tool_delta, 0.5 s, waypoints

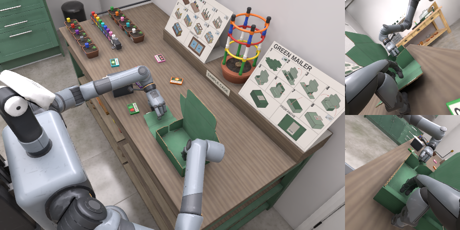R 102 998 593, 4 100 -5, -52 6 85, 65, tips 17 4 123, 27 83 125, 6 87 124, -13 40 65. L -52 1007 864, 19 94 -29, -49 35 79, 23, tips 17 -19 108, 26 -73 109, 6 -44 75, -13 -40 67. Base. Camera 1819, 2 75 66, 100 -2 0

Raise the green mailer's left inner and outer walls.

R501500510503501500501t500501500i500502500m500501500r500500500 L498458474508501500499t500500500i500499500m500500500r500500500 B500500500
